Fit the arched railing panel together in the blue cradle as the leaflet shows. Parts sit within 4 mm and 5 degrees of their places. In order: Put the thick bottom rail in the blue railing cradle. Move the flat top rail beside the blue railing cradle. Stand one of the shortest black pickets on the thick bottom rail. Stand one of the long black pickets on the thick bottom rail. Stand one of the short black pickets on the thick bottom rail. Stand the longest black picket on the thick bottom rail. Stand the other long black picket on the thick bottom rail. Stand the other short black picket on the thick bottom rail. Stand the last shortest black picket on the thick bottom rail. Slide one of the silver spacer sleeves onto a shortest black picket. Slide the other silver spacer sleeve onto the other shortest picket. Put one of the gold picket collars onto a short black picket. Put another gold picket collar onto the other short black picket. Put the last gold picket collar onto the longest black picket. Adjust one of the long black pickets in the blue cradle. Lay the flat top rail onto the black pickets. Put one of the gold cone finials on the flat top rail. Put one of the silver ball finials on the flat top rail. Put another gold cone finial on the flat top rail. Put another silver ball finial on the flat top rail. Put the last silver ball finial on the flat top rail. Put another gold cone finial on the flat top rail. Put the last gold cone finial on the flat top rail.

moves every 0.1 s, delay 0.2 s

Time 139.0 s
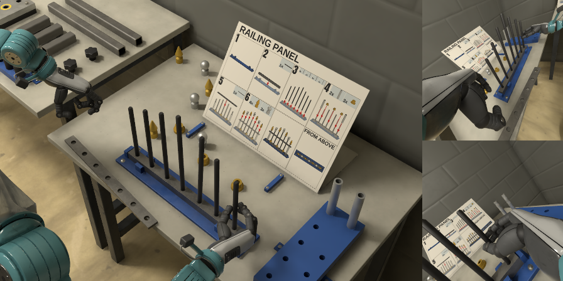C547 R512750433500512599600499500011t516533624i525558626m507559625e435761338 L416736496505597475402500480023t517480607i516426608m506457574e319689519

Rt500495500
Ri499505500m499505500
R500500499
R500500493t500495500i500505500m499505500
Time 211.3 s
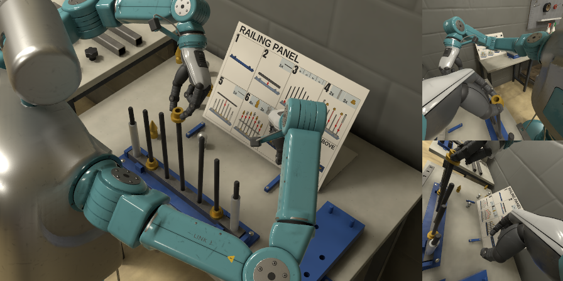C547 R534713445501600500493500600022t515521624i515573625m506543574e523696359 L482701464457582463435500576009t516470624i516437625m507456563e425681528

hold
L500506500
L499513500
L499521501e499508503
L500528501
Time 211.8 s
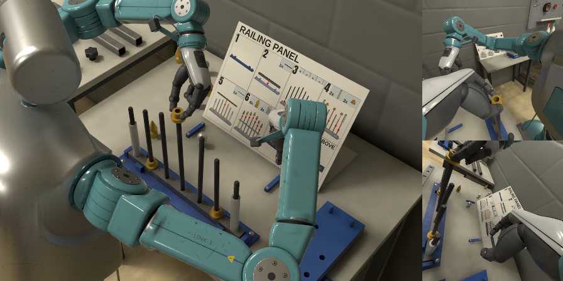C547 R534713445501600500493500600022t515521624i515573625m506543574e523696359 L482703464457582463435500576009t516470624i516437625m507456563e425683528

L500534500
L500538500
L500539500501500500500
L500538500e499518501
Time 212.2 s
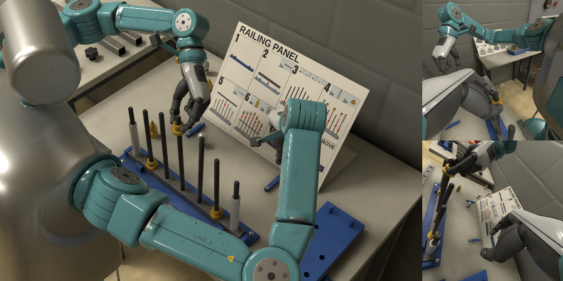C547 R534713445501600500493500600022t515521624i515573625m506543574e523696359 L481715464457582463435500576009t516470624i516437625m507456563e424690530

L500538500e498518500
L501538500e498520499
L500539500e498521498
L500539500e499522497
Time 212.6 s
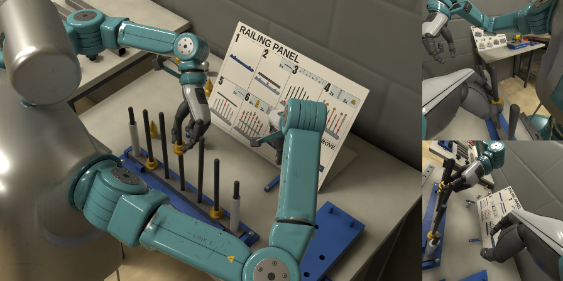C547 R534713445501600500493500600022t515521624i515573625m506543574e523696359 L481732464456582463435500576009t516470624i516437625m507456563e423698529

L500539500e499520496
L500539500e499520495
L500539500e499520494
L500538500e499519493
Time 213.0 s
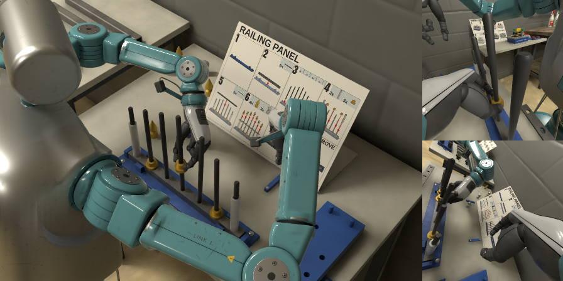C547 R534713445501600500493500600022t515521624i515573625m506543574e523696359 L481748464456582463435500576009t516470624i516437625m507456563e422707528

L500532500e500516493
L500525500e500513494
L500514500e500507497
hold
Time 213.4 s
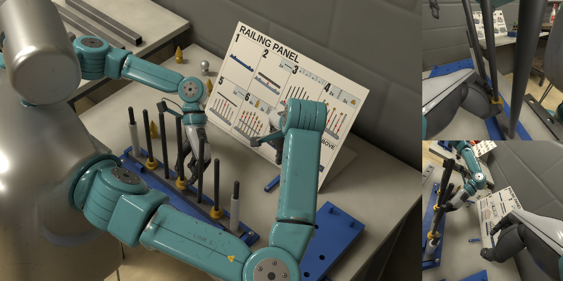C547 R534713445501600500493500600022t515521624i515573625m506543574e523696359 L481762465456582463435500576009t516470624i516437625m507456563e422713526

Lt499490497m500499500
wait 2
L500501500500499500500t500495499i501505499
L500501500500497500500t501500500i500500501m500501500
Lt500501500i500499500
